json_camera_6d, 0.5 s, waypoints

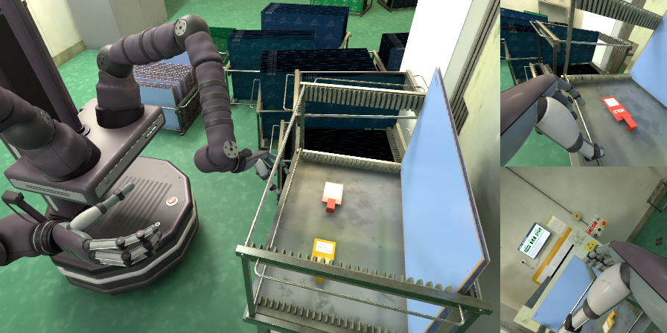R -198 75 582, 84 -46 29, 52 53 -67, 114, tips 15 -24 137, 21 109 141, 4 109 141, -13 110 136, -28 111 118. L 100 43 1022, 73 64 23, -35 64 -68, 51, tips 15 6 141, 15 -86 141, 7 -35 80, -9 -32 70, -22 -32 63. Camera 1234, -6 -74 -67
{"right": {"position": [-0.198, 0.075, 0.582], "rotation": [-0.155, -0.714, -0.683, 0.524, 0.526, -0.670], "gripper": 0.114, "thumb": [0.015, -0.024, 0.137], "index": [0.021, 0.109, 0.141], "middle": [0.004, 0.109, 0.141], "ring": [-0.013, 0.110, 0.136], "little": [-0.028, 0.111, 0.118]}, "left": {"position": [0.100, 0.043, 1.022], "rotation": [0.585, -0.413, -0.698, -0.354, 0.644, -0.678], "gripper": 0.051, "thumb": [0.015, 0.006, 0.141], "index": [0.015, -0.086, 0.141], "middle": [0.007, -0.035, 0.080], "ring": [-0.009, -0.032, 0.070], "little": [-0.022, -0.032, 0.063]}}

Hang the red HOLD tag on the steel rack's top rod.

{"right": {"position": [-0.198, 0.075, 0.582], "rotation": [-0.157, -0.714, -0.682, 0.525, 0.525, -0.670], "gripper": 0.114, "thumb": [0.015, -0.024, 0.137], "index": [0.021, 0.109, 0.141], "middle": [0.004, 0.109, 0.141], "ring": [-0.013, 0.110, 0.136], "little": [-0.028, 0.111, 0.118]}, "left": {"position": [0.218, 0.091, 1.019], "rotation": [0.583, -0.413, -0.700, -0.357, 0.643, -0.677], "gripper": 0.033, "thumb": [0.015, -0.008, 0.140], "index": [0.015, -0.066, 0.138], "middle": [0.007, -0.035, 0.079], "ring": [-0.009, -0.032, 0.069], "little": [-0.022, -0.032, 0.061]}}
